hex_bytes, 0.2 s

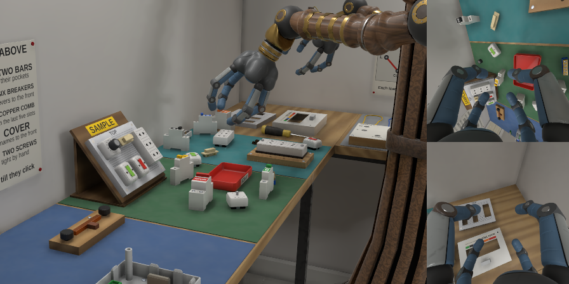R 326 294 2124, -54 69 48, 84 51 20, 109, tips 0 -64 179, 64 0 179, 0 64 179, -64 0 179. L 46 349 1499, -53 84 6, 80 48 37, 67, tips 0 43 179, 43 0 179, 0 -43 179, -43 0 179. Camera 526, 1 28 96, 100 -3 0

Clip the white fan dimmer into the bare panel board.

7FC7FD7F980080080070D8008008008008008008008008008008008004C679685773668ABC6BCE8007C17ED7A48007E680085E7E78648007E7
